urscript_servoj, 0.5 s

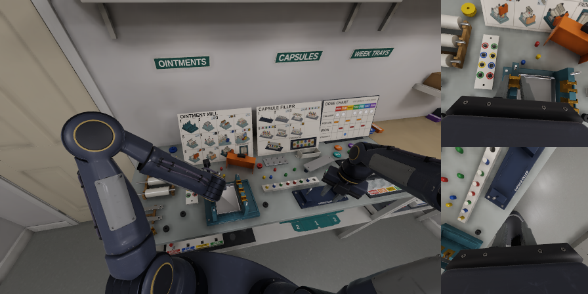R joints -2 13 -17 102 -18 61 24, 410 -340 174, 0 0 -100, -50 -87 0, 30. L joints 3 33 38 131 -93 60 122, 414 128 108, 53 20 -83, 35 -93 0, 23. Torso joints 587. Base. Camera 54 14 706, 71 13 -69, 18 -98 0
servoj([-0.0423, 0.2309, -0.2979, 1.7875, -0.3134, 1.0682, 0.4191]) # right
rq_move(186) # right
servoj([0.0585, 0.5688, 0.6545, 2.2935, -1.6217, 1.0436, 2.1283]) # left
rq_move(202) # left
set_torso([0.587])
set_base([0.000, 0.000, 0.0000])

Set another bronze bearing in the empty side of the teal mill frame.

servoj([0.0538, 0.6059, 0.6331, 2.2990, -1.6686, 1.0465, 2.1711]) # left
rq_move(254) # left
set_base([0.000, 0.000, -0.0001])
